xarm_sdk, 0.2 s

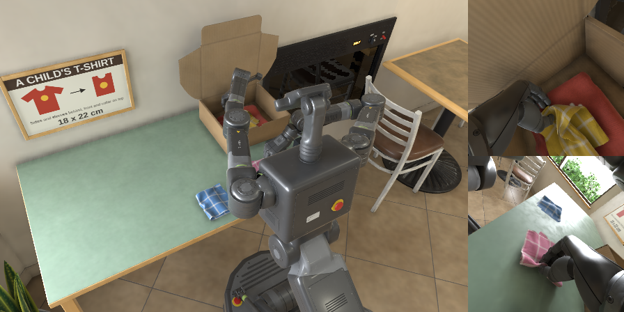R 310 -89 18, 0 9 -100, 0 100 9, 0, tips 16 39 125, 21 53 126, 4 49 126, -12 47 122, -28 49 109. L 647 -105 57, -29 0 -96, -96 0 29, 20, tips 15 -29 124, 21 -64 125, 4 -65 125, -13 -65 122, -28 -67 109. Base. Camera -522 639 1157, 59 -38 -71, -50 -87 4
right.set_servo_cartesian([309.8, -89.3, 18.4, 174.8, 0.1, -180.0])
right.set_gripper_position(0)
right.move_thumb(15.6, 39.3, 124.8)
right.move_index(21.3, 53.0, 126.1)
right.move_middle(4.0, 49.4, 126.1)
right.move_ring(-12.3, 46.8, 121.8)
right.move_little(-28.0, 48.9, 109.1)
left.set_servo_cartesian([647.2, -105.1, 57.3, 163.2, -0.1, -89.7])
left.set_gripper_position(178)
left.move_thumb(14.9, -29.3, 124.1)
left.move_index(21.0, -64.1, 125.3)
left.move_middle(3.7, -64.6, 125.4)
left.move_ring(-12.7, -65.1, 121.8)
left.move_little(-27.6, -67.0, 109.2)
base.move(0.0, 0.0, 0.0)

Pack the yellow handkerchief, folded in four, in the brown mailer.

right.set_servo_cartesian([309.9, -89.2, 18.2, 174.8, 0.1, -180.0])
right.move_thumb(17.0, 57.7, 117.9)
right.move_index(20.6, 42.2, 121.9)
right.move_middle(4.6, 42.9, 122.9)
right.move_ring(-12.5, 47.5, 121.7)
left.set_servo_cartesian([647.7, -105.0, 59.9, 163.2, -0.1, -89.7])
left.set_gripper_position(227)
left.move_thumb(14.9, -26.7, 124.1)
left.move_index(21.0, -66.9, 125.2)
left.move_middle(3.7, -67.2, 125.3)
left.move_ring(-12.7, -67.7, 121.7)
left.move_little(-27.7, -69.5, 109.2)
base.move(0.0, -0.1, 0.0)
